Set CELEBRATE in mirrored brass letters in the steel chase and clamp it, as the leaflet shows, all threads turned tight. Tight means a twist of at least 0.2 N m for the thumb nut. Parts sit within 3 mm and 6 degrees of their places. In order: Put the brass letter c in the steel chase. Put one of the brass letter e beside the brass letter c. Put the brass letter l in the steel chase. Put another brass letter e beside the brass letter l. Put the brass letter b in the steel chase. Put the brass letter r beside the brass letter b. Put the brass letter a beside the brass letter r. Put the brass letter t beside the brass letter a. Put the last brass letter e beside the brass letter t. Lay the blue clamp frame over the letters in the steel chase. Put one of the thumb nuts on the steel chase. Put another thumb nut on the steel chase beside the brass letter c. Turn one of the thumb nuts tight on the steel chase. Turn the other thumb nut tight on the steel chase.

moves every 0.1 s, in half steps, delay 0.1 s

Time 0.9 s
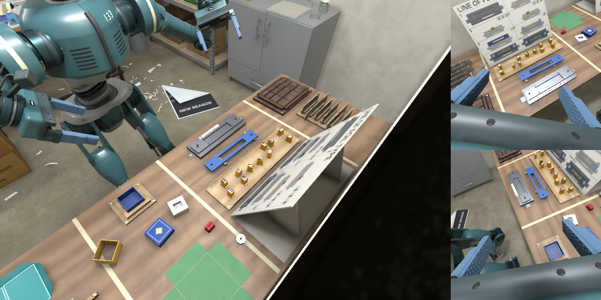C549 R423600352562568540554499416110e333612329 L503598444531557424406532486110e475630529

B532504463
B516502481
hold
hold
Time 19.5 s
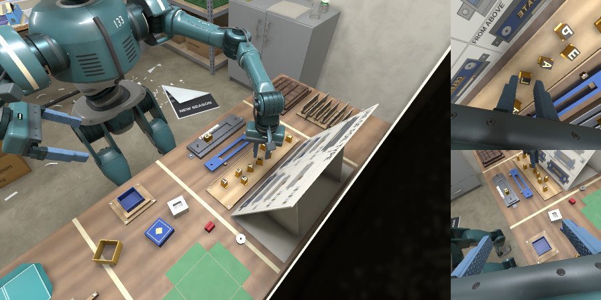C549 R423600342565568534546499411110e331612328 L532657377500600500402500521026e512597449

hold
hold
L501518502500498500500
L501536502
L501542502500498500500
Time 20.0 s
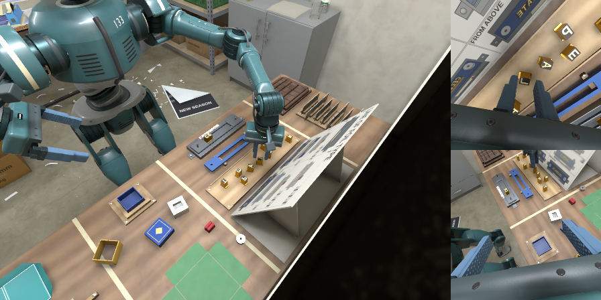C549 R423600342566568534546499411110e331612328 L532659377500600500402500520026e512598450

L500536500
L500520500
L500506500
hold
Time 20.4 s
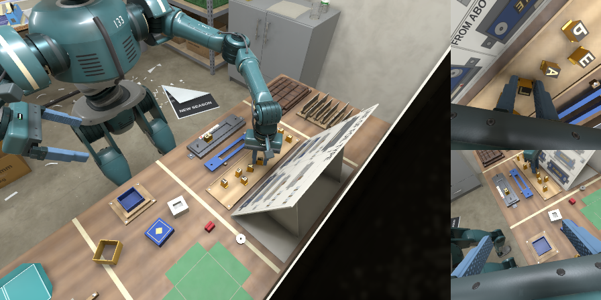C549 R423600342565568534546499411110e331612328 L532666377500600500402500519026e512601449

hold
L500500500500500500474
hold
hold
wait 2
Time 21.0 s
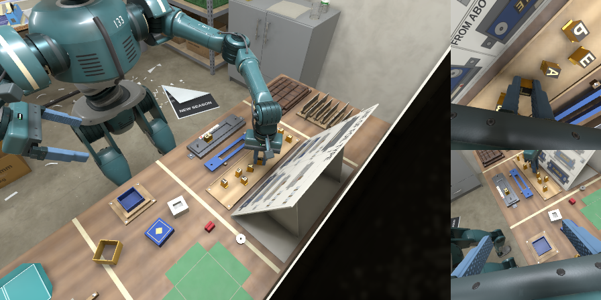C549 R423600342565568534546499411110e331612328 L532666377500600500402500519018e512601449

hold
L500488500
L500464500
L499446503500494500500
L491440505500482500500
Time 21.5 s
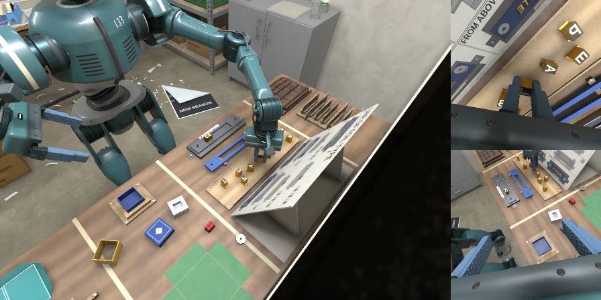C549 R423600342565568534546499411110e331612328 L532661377500600500402500519017e512600450

L478454515500462500500
L463478527501434502500
L454496537501416502500
L450500538501412502500e512500543
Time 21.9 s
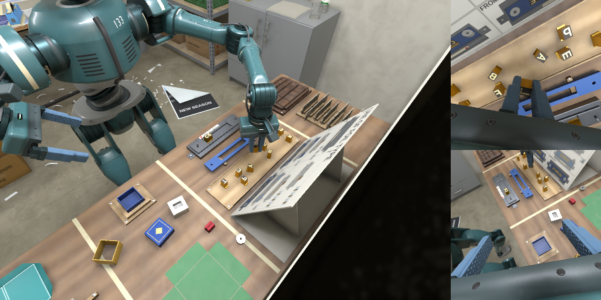C549 R423600342565568534546499411110e331612328 L526654382500600500402500481017e515596455

L450500536501410502500
L450500536501408502500
L450500538501410502500
L450500538500408500500
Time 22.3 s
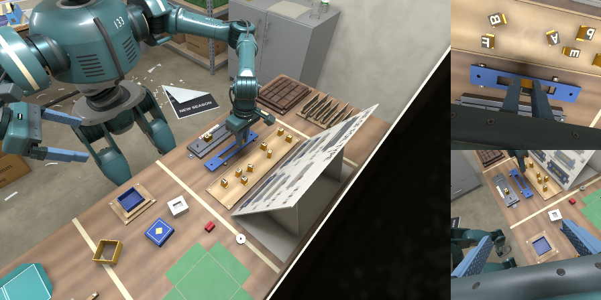C549 R423600342565568534546499411110e331612328 L515654390500600500435500424017e517597464

L450500538500408500500
L450500536501410502500
L452500536501410502500
L450500538501408502500
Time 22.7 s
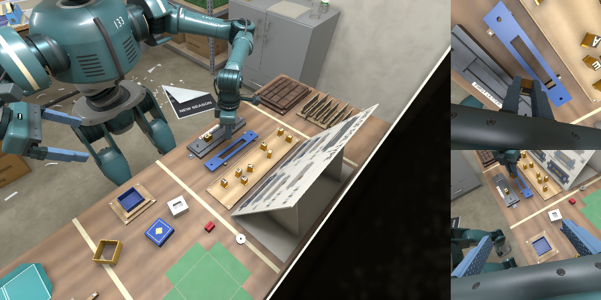C549 R423600342565568534546499411110e331612328 L504654399500600500497500400017e517599472

L452500538501408502500
L450500536501410502500
L460504530501426502500e499504520
L473512519501450502500e499506513
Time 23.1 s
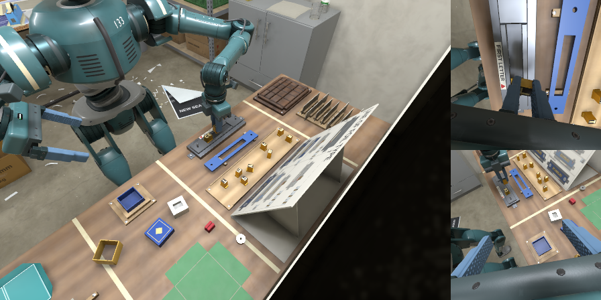C549 R423600342565568534546499411110e331612328 L494654407500600500560500420017e517601478

L487516509500474500500e498508505
Le499500498
hold
hold
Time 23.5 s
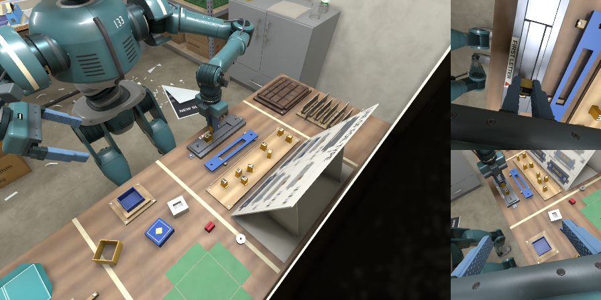C549 R423600342566568534546499411110e331612328 L491656409500600500573500431017e517602479

hold
hold
hold
L500498500
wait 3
L503516501503498501500
L503534501
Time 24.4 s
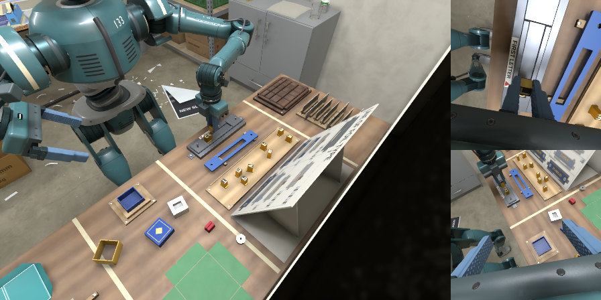C549 R423600342565568534546499411110e331612328 L491656409500600500572500431017e517602479

L500536500
L497528499
L497520499
L497512499
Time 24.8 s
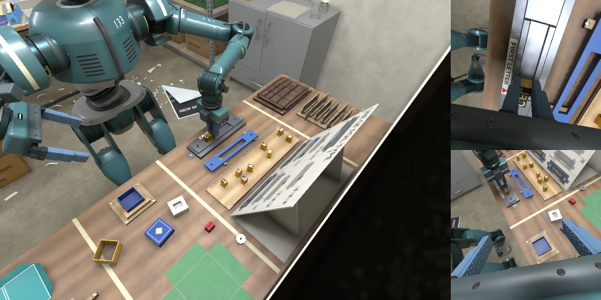C549 R423600342565568534546499411110e331612328 L491663409500600501573501432017e516605479

L499506498
L499502498500500500510
L500500500500500500509
hold
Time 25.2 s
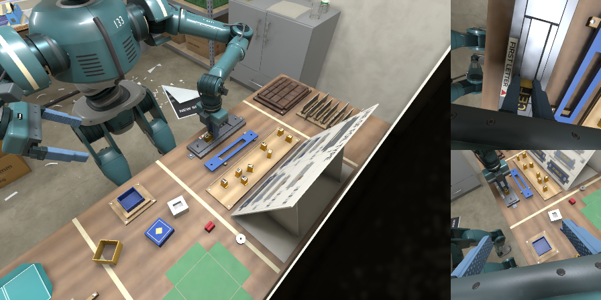C549 R423600342565568534546499411110e331612328 L491664408500600501573501432022e516606479

hold
hold
hold
L500480500
L507460502501506497500
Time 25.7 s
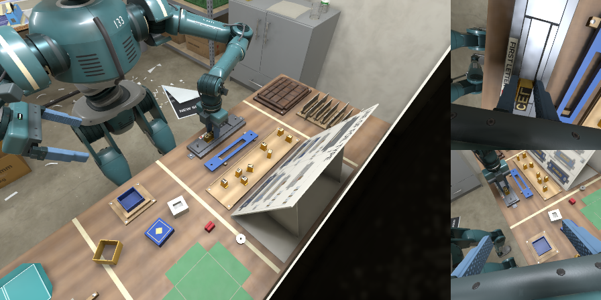C549 R423600342565568534546499411110e331612328 L491664409500600501573501432026e516606479

L530460506507524491500
L556472513513542484500
L581486516516558479500
L597494518515570473500
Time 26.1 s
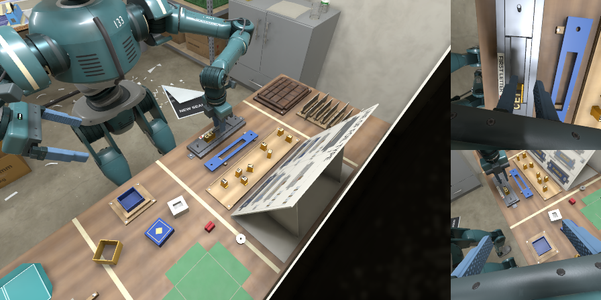C549 R423600342566568534546499411110e331612328 L500656410509599506556500417026e517601478

L605498516513576467500
L604498514508576465500
L605496511503576463500e497478559
L602496508497576465500e491480572
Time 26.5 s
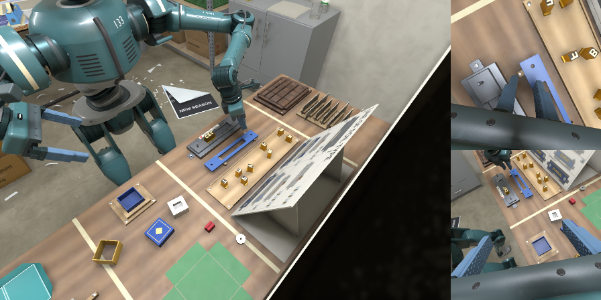C549 R423600342566568534546499411110e331612328 L523656413535593501503500400026e518597484

L598494505493576464500e484488586
L596494504487576466500e476490593
L593496503484576470500
L587496503481572473500
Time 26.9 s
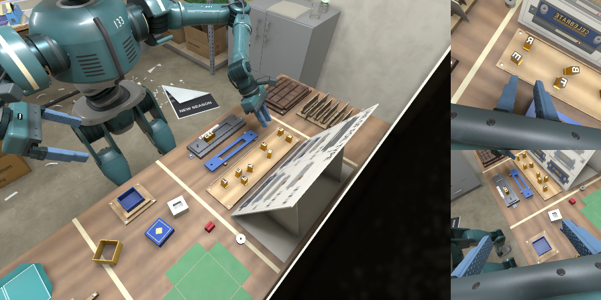C549 R423600342566568534546499411110e331612328 L544655414550581470448500414026e515593501

L561504502484552480500
L533510502489530489500
L513508499494512496500
hold
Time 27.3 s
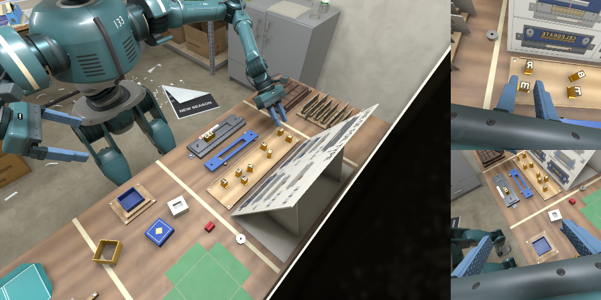C549 R423600342565568534546499411110e331612328 L555656415545571446423501436026e510593512

hold
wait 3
L497502499
hold
hold
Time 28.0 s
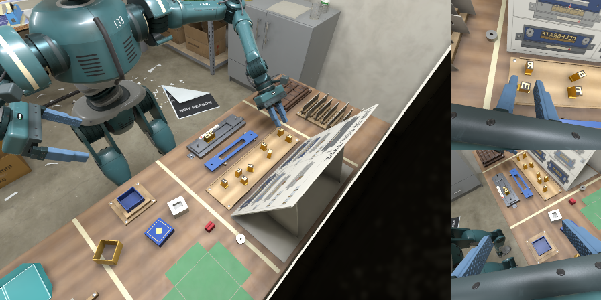C549 R423600342565568534546499411110e331612328 L555657414545571446423500436026e510593512

hold
L499518498500502500500
L497536497
L497542499498502501500
L500538500
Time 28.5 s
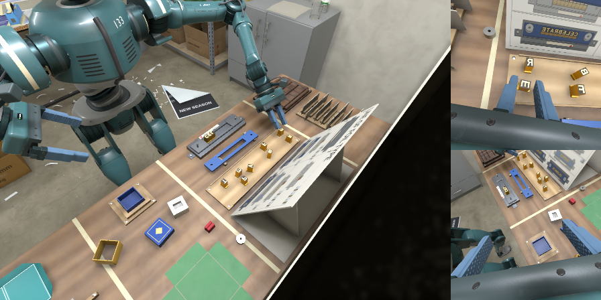C549 R423600342565568534546499411110e331612328 L555660414545571446422500437026e510594511

L500522500
L500506500
hold
hold
hold
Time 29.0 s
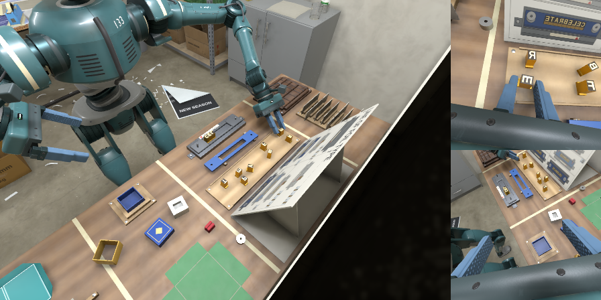C549 R423600342565568534546499411110e331612328 L555665414544571445422499437026e511596510

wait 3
L503500501500500500474
hold
L500500500
hold
L498486501
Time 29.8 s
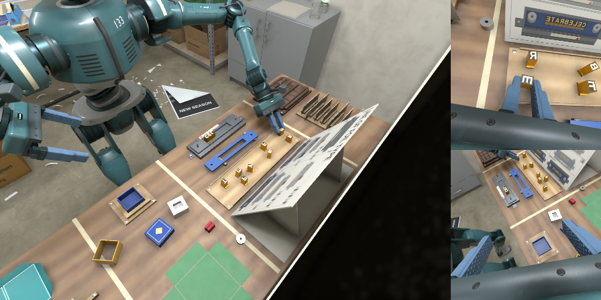C549 R423600342565568534546499411110e331612328 L555665414544571445422499437017e511596510

L498464501
L493448498500506500500
L479442495500514500500
L457456493502530499500
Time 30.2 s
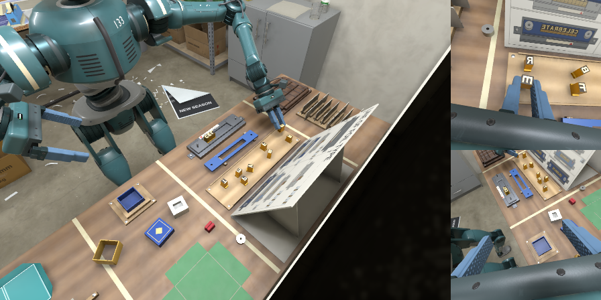C549 R423600342565568534546499411110e331612328 L554659414543571444421499439017e510594512

L426480492502550499500e489478526
L408498490500562500500
L403502488499566498500
L402506491500566500500
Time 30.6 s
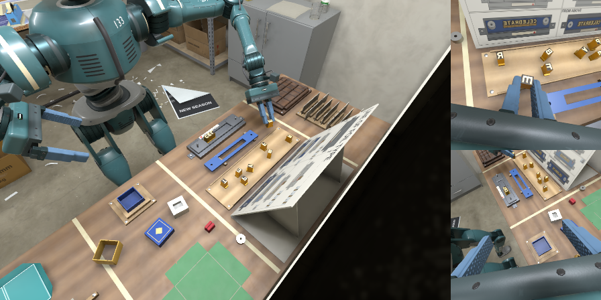C549 R423600342565568534546499411110e331612328 L540653413523571434405500467017e508590517

L398506492500568500500
L388504494500576500500
L380504495500580500500
L381504497500582500500
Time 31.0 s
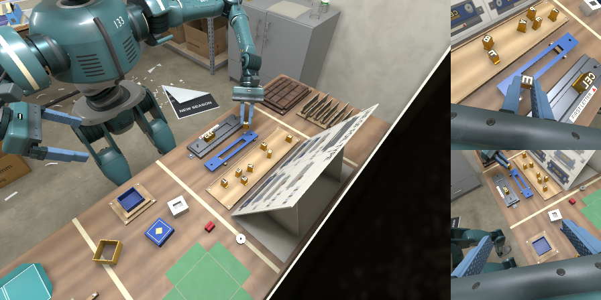C549 R423600342565568534546499411110e331612328 L518654411487571431402500519017e507591518

L399504498500570500500
L425504501500552500500
L456502502500530500500
L481500501500514500500
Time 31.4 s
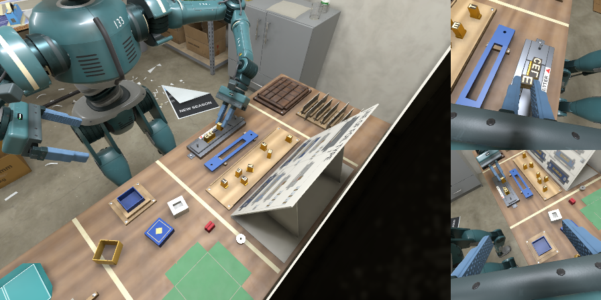C549 R423600342565568534546499411110e331612328 L496655411455571446423500564017e510593512

hold
hold
L500504500
L500518500501498502500
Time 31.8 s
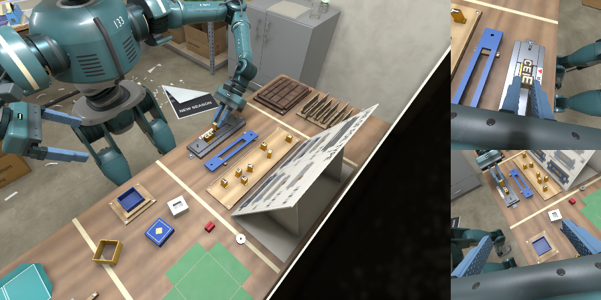C549 R423600342565568534546499411110e331612328 L494655411451571449428500569017e511594510

L500534500501498504500e505504490
L497536499
L499528498
L497520499
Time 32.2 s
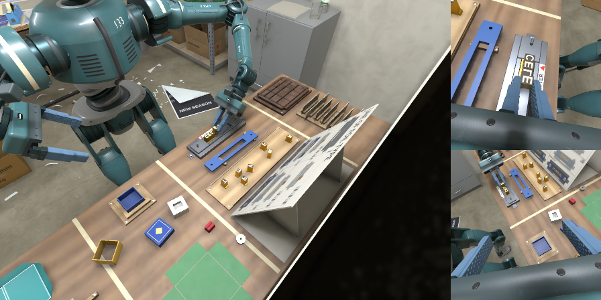C549 R423600342565568534546499411110e331612328 L493660411451570449427499568017e512595509

L497512497
hold
L500502500500500500510
L500502500500500500509
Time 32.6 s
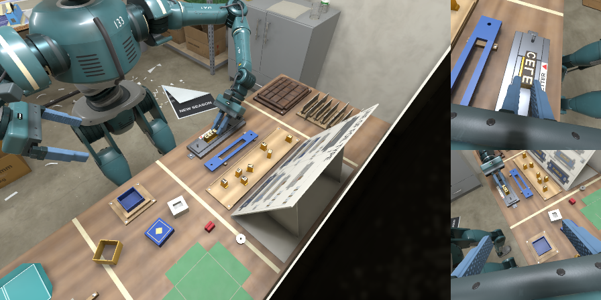C549 R423600343565568534546499411110e331612328 L493663411451570449427499568017e512596508

hold
hold
L500500500
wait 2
L502480499
